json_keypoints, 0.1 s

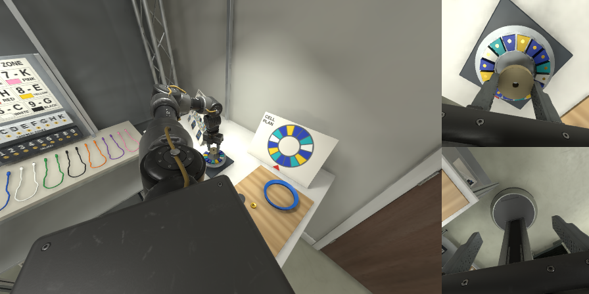R 304 -88 332, 0 0 -100, 0 -100 0, 110. L 303 712 113, 0 0 -100, 68 -73 0, 50. Base. Head 67 41. Camera 83 78 720, 29 69 -66, 92 -39 0
{"right": {"points": [303.7, -87.9, 452.0, 303.8, -22.9, 332.0, 303.7, -152.9, 332.0]}, "left": {"points": [303.0, 711.7, 232.5, 326.8, 686.5, 112.5, 279.3, 737.3, 112.5]}, "base": [0.0, 0.0, 0.000], "head": [1.170, 0.718]}

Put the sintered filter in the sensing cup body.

{"right": {"points": [303.9, -88.2, 451.9, 304.0, -23.2, 331.9, 303.9, -153.2, 331.9]}, "left": {"points": [303.0, 710.3, 225.7, 325.8, 686.3, 105.7, 280.6, 734.7, 105.7]}}
